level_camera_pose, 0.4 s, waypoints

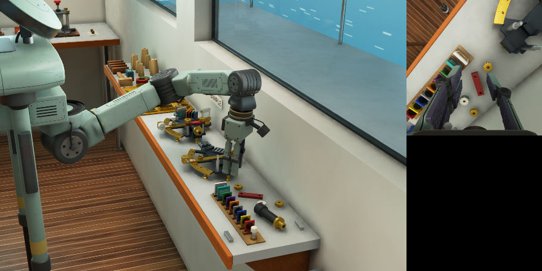R 94 682 1423, -7 100 3, 47 0 88, 43. Base. Camera 776, 0 38 92, 100 -1 0
R524670606493600503547500588043 B500500500

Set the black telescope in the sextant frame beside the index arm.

R539678579493599510584500554043
